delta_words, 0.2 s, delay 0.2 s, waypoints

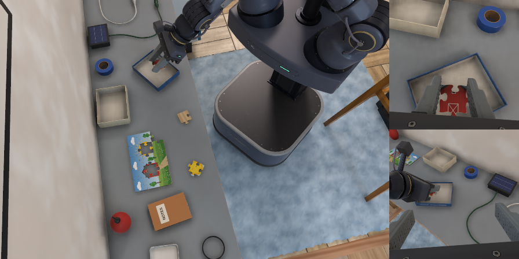R -78 651 819, -50 59 -63, -79 -1 61, 110. L -140 827 613, -63 75 -20, -30 0 95, 34. Camera 1680, -1 91 41, 100 1 0

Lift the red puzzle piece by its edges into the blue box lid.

R right 0 tipaway 0 L left 2 down 28 away 2 tipaway 0 close 34
